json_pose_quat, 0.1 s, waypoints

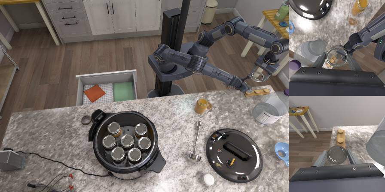R 526 283 80, 17 80 -58, 98 -21 0, 64. L 582 162 331, 0 0 -100, -98 -19 0, 70. Base. Camera 940 -763 1168, -51 24 -82, 43 90 -1
{"right": {"position": [0.526, 0.283, 0.080], "rotation": [0.289, -0.691, -0.560, -0.354], "gripper": 0.064}, "left": {"position": [0.582, 0.162, 0.331], "rotation": [0.001, 0.771, -0.637, 0.001], "gripper": 0.070}, "base": [0.000, 0.000, 0.000]}

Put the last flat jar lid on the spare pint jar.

{"right": {"position": [0.482, 0.222, 0.116], "rotation": [0.279, -0.705, -0.543, -0.361], "gripper": 0.062}, "left": {"position": [0.581, 0.159, 0.329], "rotation": [0.001, 0.771, -0.637, 0.002], "gripper": 0.066}}
